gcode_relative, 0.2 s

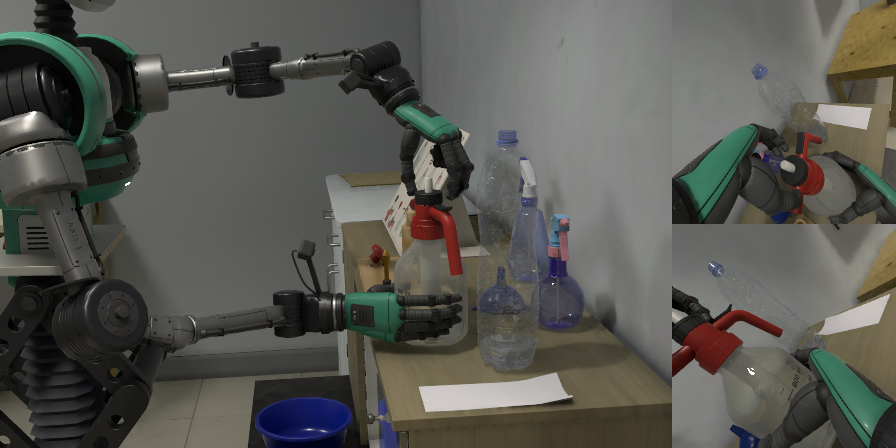R 567 -75 932, 87 49 0, 49 -87 2, 96, tips 15 -15 121, 21 108 122, 4 108 123, -13 107 122, -27 104 102. L 577 -71 1099, 1 0 -100, -78 63 -1, 56, tips 15 -11 124, 23 -82 126, 6 -82 125, -10 -40 66, -21 -39 59. Base. Camera 363 -1371 1331, 5 98 -21, 100 -6 -5

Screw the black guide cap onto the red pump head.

T1 G91 G1 X0.0 Y0.0 Z0.0 A0.0 B0.0 C0.0 S93.3
T1 M100 (little) 0.8 -1.1 0.5
T2 G91 G1 X-1.7 Y0.3 Z-0.3 A0.1 B-0.2 C17.2 S56.6
